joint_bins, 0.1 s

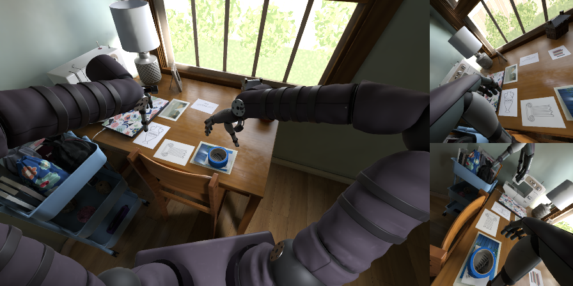R joints 44 16 65 123 -24 28 -20, 519 -109 196, 0 0 -100, 61 79 0, 114, tips 15 -25 137, 21 109 141, 4 110 141, -13 110 136, -28 111 118. L joints -16 7 3 115 -50 37 48, 586 168 291, 0 0 -100, -100 0 0, 114, tips 15 24 137, 21 -109 141, 4 -109 141, -13 -110 136, -28 -111 118. Torso joints 449. Camera 49 -11 730, 64 -9 -76, -14 -99 0

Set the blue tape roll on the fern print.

done
